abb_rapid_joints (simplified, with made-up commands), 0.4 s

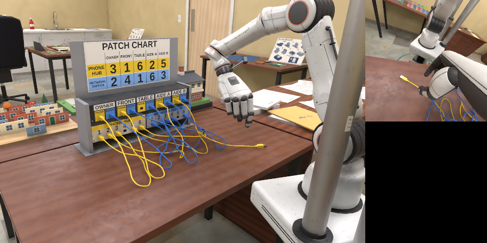R joints -17 21 96 -45 127 155, 455 84 123, 0 -21 -98, -100 -2 0, 22, tips 21 36 177, 22 97 178, 9 62 105, -14 57 94, -31 55 85. Torso joints 369. Base. Camera -485 611 508, 90 -26 -36, -27 -96 2
MoveAbsJ [-16.8,21.3,95.5,-44.8,127.1,154.5], v10, fine, tool0;
g_MoveTo 22.5;
Set_thumb [21.4,35.8,176.7];
Set_index [21.8,97.4,178.0];
Set_middle [8.8,61.7,105.1];
Set_ring [-13.9,56.9,94.0];
Set_little [-30.6,55.3,84.6];
Set_torso [369.3];
Set_base [0.0,0.0,0.0];

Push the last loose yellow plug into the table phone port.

MoveAbsJ [-9.0,21.7,104.8,-36.7,112.4,161.9], v300, fine, tool0;
g_MoveTo 22.3;
Set_thumb [21.2,35.5,176.8];
Set_index [21.2,96.9,177.6];
Set_middle [8.3,61.6,106.0];
Set_ring [-13.9,56.9,93.3];
Set_little [-29.7,55.2,84.1];
